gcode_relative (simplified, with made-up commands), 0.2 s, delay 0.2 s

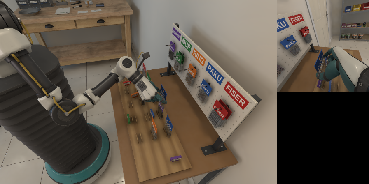R 410 -537 197, 61 -35 -71, -50 -87 0, 38, tips 15 11 124, 15 84 125, 6 44 64, -10 42 57, -22 41 52. Base. Camera 0 -809 716, 48 51 -71, 72 -69 -1

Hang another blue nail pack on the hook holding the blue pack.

G91 G1 X20.3 Y-27.3 Z9.1 A0.0 B0.0 C0.0 S23.4
